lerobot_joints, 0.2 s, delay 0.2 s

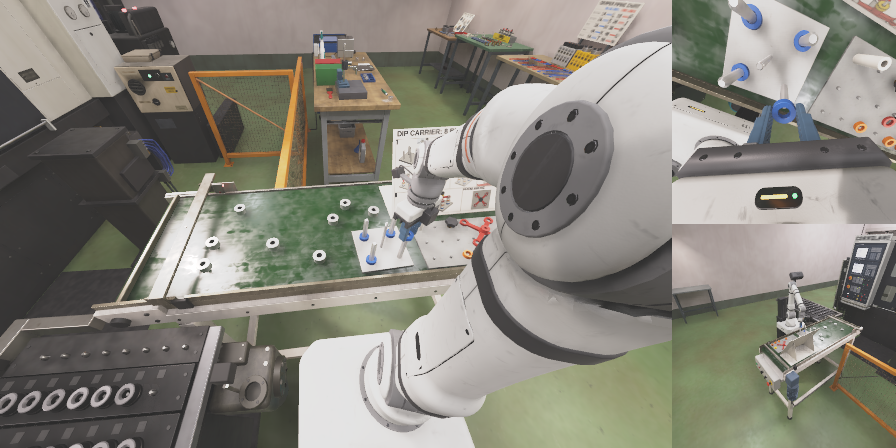R joints 16 -5 131 0 54 -46, 368 -91 129, 0 0 -100, 49 -87 0, 30. Torso joints 517. Base. Head -6 48. Camera 2 142 597, 66 -7 -74, -10 -100 0
{"j1.pos": 16.5, "j2.pos": -5.3, "j3.pos": 131.4, "j4.pos": 0.0, "j5.pos": 54.1, "j6.pos": -46.1, "grip.pos": 28, "t1.pos": 517.2, "forward.pos": 0.0, "left.pos": 0.0, "turn_left.pos": 0.0, "pan.pos": -5.7, "tilt.pos": 48.1}

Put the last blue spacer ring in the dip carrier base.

{"j1.pos": 16.3, "j2.pos": -4.0, "j3.pos": 132.5, "j4.pos": 0.0, "j5.pos": 51.7, "j6.pos": -45.9, "grip.pos": 0, "t1.pos": 517.2, "forward.pos": 0.0, "left.pos": 0.0, "turn_left.pos": 0.0, "pan.pos": -5.7, "tilt.pos": 48.1}
